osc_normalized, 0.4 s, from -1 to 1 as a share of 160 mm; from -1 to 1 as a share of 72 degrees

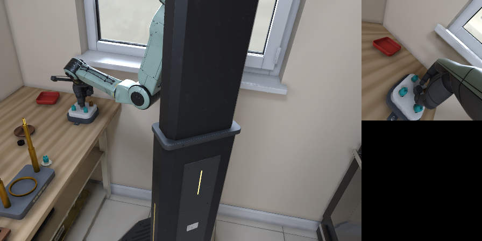R 561 250 86, 1 1 -100, 93 -38 0, 16, tips 19 32 148, 20 81 150, 8 53 90, -14 48 79. Base. Camera -738 393 841, 73 -39 -56, -43 -90 8

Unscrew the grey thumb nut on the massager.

[0.004, 0.000, -0.004, 0.001, 0.003, -0.485, 0.73, 0.000, 0.000, 0.000, 0.000, 0.000, 0.000, 0.000, 0.000, 0.000, 0.000, 0.000, 0.000, 0.000, 0.000, 0.000]
